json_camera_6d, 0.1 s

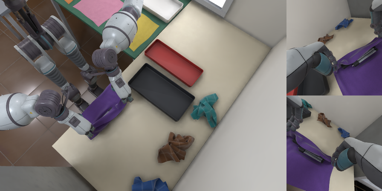R -273 160 970, -1 34 94, 77 60 -21, 0, tips 22 54 150, 30 67 153, 6 67 153. L -106 10 1029, -1 35 94, -67 -69 26, 0, tips 22 -53 150, 30 -71 154, 6 -68 152. Base. Camera 1047, 0 -34 -94
{"right": {"position": [-0.273, 0.160, 0.970], "rotation": [0.633, -0.726, 0.269, 0.774, 0.597, -0.212], "gripper": 0.000, "thumb": [0.022, 0.054, 0.150], "index": [0.030, 0.067, 0.153], "middle": [0.006, 0.067, 0.153]}, "left": {"position": [-0.106, 0.010, 1.029], "rotation": [-0.741, 0.626, -0.243, -0.671, -0.695, 0.258], "gripper": 0.000, "thumb": [0.022, -0.053, 0.150], "index": [0.030, -0.071, 0.154], "middle": [0.006, -0.068, 0.152]}, "base": [0.000, 0.000, 0.000]}

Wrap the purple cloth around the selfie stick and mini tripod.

{"right": {"position": [-0.276, 0.159, 0.975], "rotation": [0.633, -0.725, 0.270, 0.774, 0.597, -0.212], "gripper": 0.000, "thumb": [0.023, 0.067, 0.145], "index": [0.029, 0.057, 0.150], "middle": [0.007, 0.063, 0.151]}, "left": {"position": [-0.113, 0.006, 1.035], "rotation": [-0.705, 0.663, -0.251, -0.709, -0.662, 0.244], "gripper": 0.000, "thumb": [0.024, -0.066, 0.145], "index": [0.029, -0.059, 0.150], "middle": [0.006, -0.066, 0.151]}, "base": [0.000, 0.000, 0.000]}
